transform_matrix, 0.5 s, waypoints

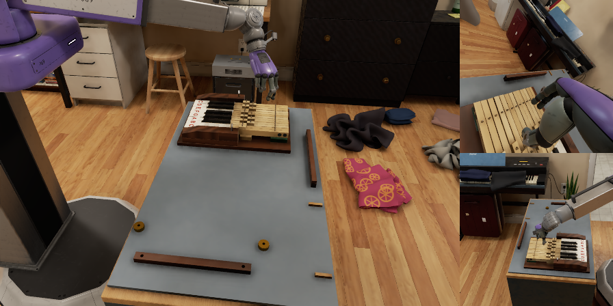R 699 256 141, -2 -1 -100, 53 -84 0, 45, tips 15 15 122, 24 75 123, 7 75 123, -9 32 79, -18 33 70. Base. Camera 699 -758 663, -9 79 -61, 99 12 0
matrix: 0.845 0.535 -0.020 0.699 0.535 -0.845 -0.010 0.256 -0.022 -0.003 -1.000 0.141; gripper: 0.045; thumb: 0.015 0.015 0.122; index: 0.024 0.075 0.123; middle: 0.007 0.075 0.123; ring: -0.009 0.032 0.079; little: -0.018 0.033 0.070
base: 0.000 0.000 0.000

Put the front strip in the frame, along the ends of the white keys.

matrix: 0.407 0.913 -0.005 0.811 0.913 -0.407 -0.008 0.157 -0.009 -0.002 -1.000 0.129; gripper: 0.027; thumb: 0.015 0.026 0.122; index: 0.024 0.067 0.123; middle: 0.006 0.068 0.123; ring: -0.009 0.031 0.078; little: -0.018 0.032 0.071
